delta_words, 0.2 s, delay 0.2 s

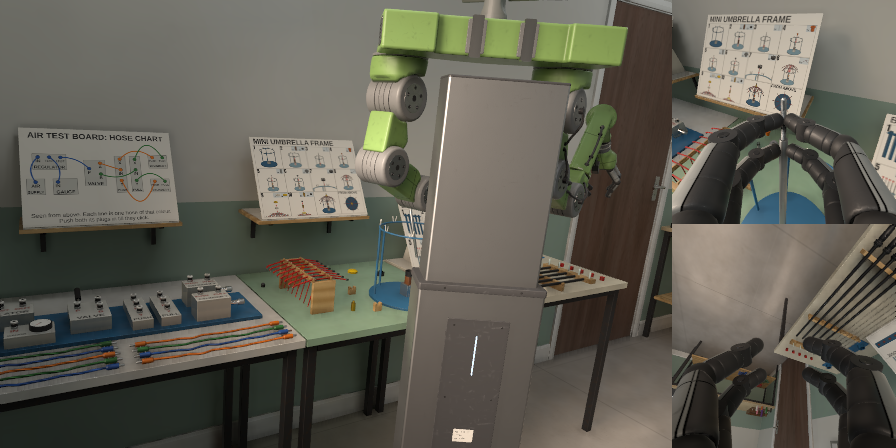R 863 201 1662, 31 88 35, -84 9 53, 39, tips 18 -28 147, 18 27 146, -18 27 146, -18 -27 146. L 270 255 1757, -77 25 59, 61 0 79, 0, tips 18 7 146, 18 -8 146, -18 -10 146, -18 10 146. Base. Camera 639, 2 22 98, 100 -7 0

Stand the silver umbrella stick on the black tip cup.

R right 0 tipaway 0t500500500i500501501m500501501r500499501 L right 32 down 35 near 10 tipaway 8 tipleft 11 open 1t500488494i500517491m500519490r500481491 B500500500
